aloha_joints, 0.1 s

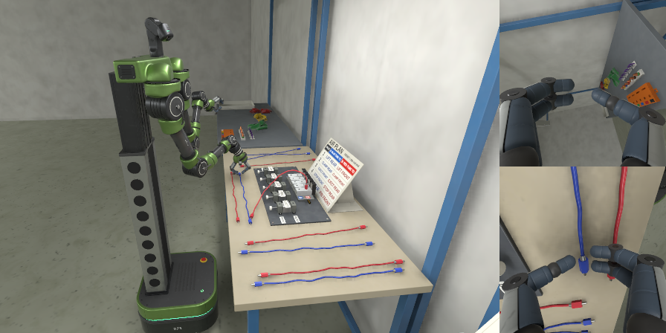R joints -57 20 81 -30 -76 -121, 421 219 23, -3 7 -100, -100 -1 3, 19, tips 0 -18 129, 12 18 130, -12 18 130. L joints 75 12 133 17 -101 -34, 333 699 373, 79 61 -10, -23 14 -96, 23, tips 0 21 130, 12 -19 130, -12 -19 130. Torso joints 660. Base. Camera 295 -1428 804, 10 91 -40, 99 -11 0
[1.300, 0.213, 2.326, 0.299, -1.765, -0.593, 0.18, 0.000, 0.021, 0.130, 0.012, -0.019, 0.130, -0.012, -0.019, 0.130, -0.994, 0.341, 1.420, -0.527, -1.335, -2.119, 0.15, 0.000, -0.018, 0.129, 0.012, 0.018, 0.130, -0.012, 0.018, 0.130, 0.660, 0.000, 0.000, 0.000]

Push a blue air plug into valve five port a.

[1.301, 0.213, 2.325, 0.300, -1.765, -0.593, 0.18, 0.000, 0.021, 0.130, 0.012, -0.019, 0.130, -0.012, -0.019, 0.130, -0.992, 0.337, 1.362, -0.530, -1.277, -2.099, 0.13, 0.000, -0.016, 0.128, 0.012, 0.017, 0.130, -0.012, 0.016, 0.130, 0.660, 0.000, 0.000, -0.001]
